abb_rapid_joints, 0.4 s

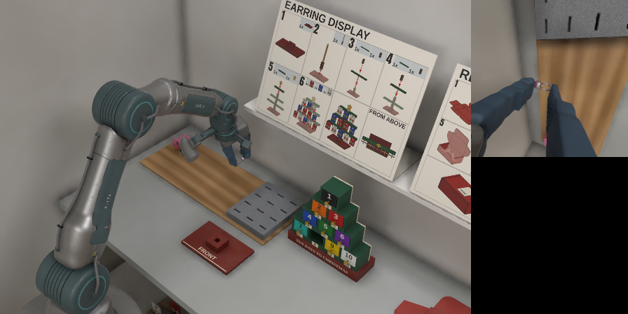R joints -8 27 96 3 39 -68, 657 94 87, 30 7 -95, -92 29 -27, 28. Torso joints 26. Base. Camera -416 -935 1277, 57 54 -62, 69 -72 0
MoveAbsJ [-7.8,26.9,96.3,3.0,38.5,-68.2], vmax, fine, tool0;
g_MoveTo 27.6;
Set_torso [26.4];
Set_base [0.0,0.0,0.0];

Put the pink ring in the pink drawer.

MoveAbsJ [-15.1,31.6,87.3,-0.1,48.8,-93.3], vmax, fine, tool0;
g_MoveTo 22.3;
Set_base [0.0,-0.2,0.0];
